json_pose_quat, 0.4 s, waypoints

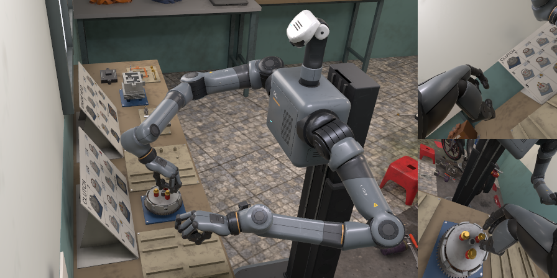R 518 -23 109, 0 1 -100, -91 42 0, 24, tips 17 26 124, 25 67 125, 6 67 124, -13 40 67. L 529 306 198, 64 -12 -75, -74 14 -66, 13, tips 17 -26 108, 26 -67 110, 6 -44 75, -13 -40 67. Base. Camera 731 1221 1154, -23 -80 -55, -97 25 4
{"right": {"position": [0.518, -0.023, 0.109], "rotation": [0.004, -0.537, 0.843, 0.003], "gripper": 0.024, "thumb": [0.017, 0.026, 0.124], "index": [0.025, 0.067, 0.125], "middle": [0.006, 0.067, 0.124], "ring": [-0.013, 0.040, 0.067]}, "left": {"position": [0.529, 0.306, 0.198], "rotation": [0.223, -0.599, 0.720, -0.270], "gripper": 0.013, "thumb": [0.017, -0.026, 0.108], "index": [0.026, -0.067, 0.110], "middle": [0.006, -0.044, 0.075], "ring": [-0.013, -0.040, 0.067]}, "base": [0.000, 0.000, 0.000]}

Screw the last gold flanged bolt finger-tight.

{"right": {"position": [0.518, -0.022, 0.107], "rotation": [-0.001, -0.698, 0.716, 0.002], "gripper": 0.025, "index": [0.025, 0.068, 0.125], "ring": [-0.013, 0.040, 0.066]}, "left": {"position": [0.528, 0.307, 0.198], "rotation": [0.218, -0.598, 0.724, -0.268], "gripper": 0.012, "index": [0.026, -0.067, 0.109], "ring": [-0.013, -0.040, 0.066]}}
